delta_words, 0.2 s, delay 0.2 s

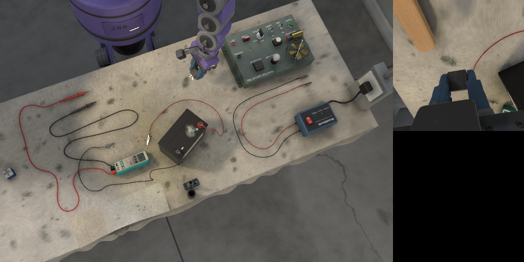R 54 1198 528, -18 97 -15, 51 -3 -86, 28. Camera 1303, 4 97 26, 100 -4 0

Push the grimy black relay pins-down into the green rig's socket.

R right 69 up 12 away 12 tipaway 9 cw 3 tipright 16 close 27
